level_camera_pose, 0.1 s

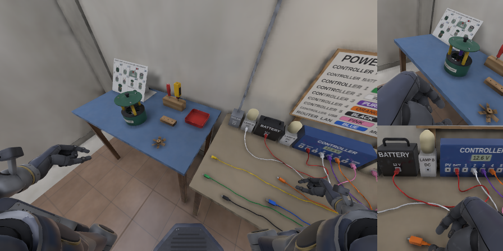R 515 605 207, -40 82 42, 72 0 69, 9, tips 15 30 124, 15 64 125, 6 44 74, -10 40 66, -22 39 59. L -381 411 248, 56 69 45, 62 0 -78, 9, tips 16 -30 124, 16 -64 126, 7 -43 74, -10 -40 66, -22 -39 60. Base. Head 0 46. Camera 672, 0 72 70, 100 0 0
R629651302460582542572500569009t500500500i500500500m500500500r500500500l500500500 L405603312556569545562500422009t500500500i500500500m500500500r500500500l500500500 B500500500 E500500

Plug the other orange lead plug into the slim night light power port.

R628653304460582542572500569009t500499499i499500500r500500499 Li501500500m500499499l500500499
